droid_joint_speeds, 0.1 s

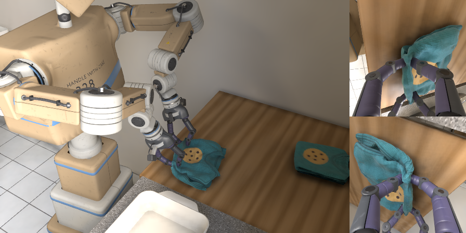R joints 99 9 -110 111 -59 -23 5, 390 -43 932, 35 23 -91, -93 -3 -37, 4, tips 0 -13 145, 0 9 145. L joints 103 4 -114 112 -64 -19 17, 385 67 932, 36 -11 -92, 93 3 36, 3, tips 0 11 144, 0 -9 143. Torso joints 542. Base. Camera 700 -821 1720, -30 76 -58, 93 37 0

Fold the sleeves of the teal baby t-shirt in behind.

[0.00, -0.02, 0.01, 0.04, -0.03, -0.02, 0.06, 0.64, 0.000, -0.037, -0.008, 0.000, 0.043, -0.012, 0.00, 0.04, 0.05, -0.04, 0.02, 0.15, -0.07, 0.64, 0.000, 0.032, -0.003, 0.000, -0.043, -0.007, 0.000, 0.000, 0.000, 0.00]
